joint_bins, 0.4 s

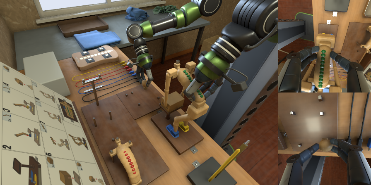R joints 11 -5 80 47 -94 67, 383 -174 41, -2 17 -98, 13 -98 -17, 27, tips 0 -22 145, 12 22 146, -12 22 146. L joints -12 -21 129 -4 -73 -158, 367 143 231, -7 -15 -99, 99 10 -9, 27, tips 0 21 143, 12 -21 145, -12 -25 146. Torso joints 816. Base. Camera 669 382 558, -30 -66 -69, -92 40 2

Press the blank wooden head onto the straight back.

128 126 137 128 123 133 20 128 136 125 128 121 126 128 120 125 128 128 128 128 128 128 24 128 128 128 128 128 128 128 128 128 128 128 128 128
